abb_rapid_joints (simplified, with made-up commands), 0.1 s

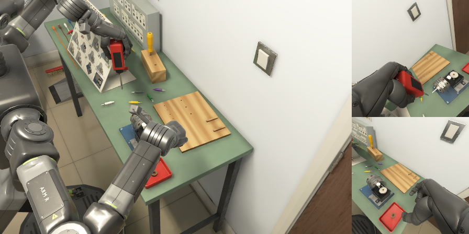R joints 61 91 -50 124 103 -56 22, 375 -294 230, -11 36 -93, 96 28 0, 32, tips 15 14 124, 15 79 125, 6 43 74, -10 40 66, -21 39 60. L joints 115 32 -76 124 81 -92 81, 378 37 345, 4 -5 -100, -98 21 -5, 35, tips 5 -21 123, 23 -69 125, 5 -72 126, -13 -66 122, -27 -67 109. Torso joints 282. Base. Camera 77 -841 992, 37 59 -72, 86 -51 3
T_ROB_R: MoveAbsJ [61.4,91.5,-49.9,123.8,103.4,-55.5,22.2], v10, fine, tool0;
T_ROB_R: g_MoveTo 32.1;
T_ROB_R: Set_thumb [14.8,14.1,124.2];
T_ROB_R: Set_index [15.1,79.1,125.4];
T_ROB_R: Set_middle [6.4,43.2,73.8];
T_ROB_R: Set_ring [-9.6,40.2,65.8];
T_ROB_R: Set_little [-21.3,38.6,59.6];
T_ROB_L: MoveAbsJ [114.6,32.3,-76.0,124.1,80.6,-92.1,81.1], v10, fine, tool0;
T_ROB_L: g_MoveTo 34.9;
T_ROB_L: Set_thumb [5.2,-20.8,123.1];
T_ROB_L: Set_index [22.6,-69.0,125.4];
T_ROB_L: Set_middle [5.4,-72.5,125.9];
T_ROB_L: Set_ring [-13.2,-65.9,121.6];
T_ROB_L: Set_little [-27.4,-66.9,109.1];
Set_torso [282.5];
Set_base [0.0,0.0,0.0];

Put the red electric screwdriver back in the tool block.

T_ROB_R: MoveAbsJ [62.2,93.0,-48.9,123.7,103.4,-57.3,22.2], v150, fine, tool0;
T_ROB_R: g_MoveTo 32.3;
T_ROB_R: Set_thumb [14.9,13.2,124.1];
T_ROB_R: Set_index [15.1,79.8,125.4];
T_ROB_R: Set_middle [6.4,43.6,73.7];
T_ROB_R: Set_ring [-9.7,40.5,65.6];
T_ROB_R: Set_little [-21.1,38.7,59.7];
T_ROB_L: MoveAbsJ [115.8,41.5,-75.1,125.4,83.6,-93.2,76.0], v400, fine, tool0;
T_ROB_L: g_MoveTo 19.5;
T_ROB_L: Set_thumb [14.4,-58.1,110.8];
T_ROB_L: Set_index [20.3,-49.2,118.1];
T_ROB_L: Set_middle [5.2,-57.8,120.9];
T_ROB_L: Set_ring [-12.4,-62.5,120.5];
T_ROB_L: Set_little [-27.3,-66.8,109.1];
Set_base [0.0,0.1,0.0];
